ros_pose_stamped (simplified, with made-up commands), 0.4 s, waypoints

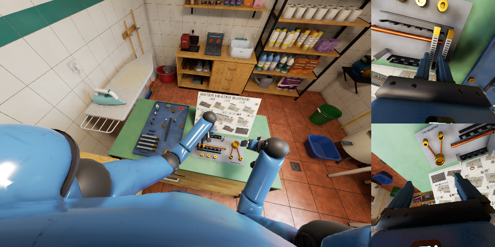R 442 -267 1106, 43 -6 -90, 14 99 0, 94. L 528 -18 956, 0 0 -100, -6 100 0, 20. Base. Camera 100 16 1718, 55 13 -82, 23 -97 0
right_pose: {position: {x: 0.4419, y: -0.2667, z: 1.1064}, orientation: {x: 0.070, y: 0.972, z: -0.014, w: 0.222}}
right_gripper: {position: 0.0940}
left_pose: {position: {x: 0.5279, y: -0.0180, z: 0.9559}, orientation: {x: 0.031, y: -1.000, z: 0.001, w: 0.000}}
left_gripper: {position: 0.0199}
base: {forward: 0.0000, left: 0.0000, turn_left: 0.000}

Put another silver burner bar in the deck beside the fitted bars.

right_pose: {position: {x: 0.4418, y: -0.2664, z: 1.1065}, orientation: {x: 0.070, y: 0.972, z: -0.014, w: 0.222}}
left_pose: {position: {x: 0.5098, y: 0.0900, z: 0.9548}, orientation: {x: 0.244, y: -0.970, z: -0.003, w: 0.000}}
base: {forward: 0.0001, left: 0.0001, turn_left: 0.000}
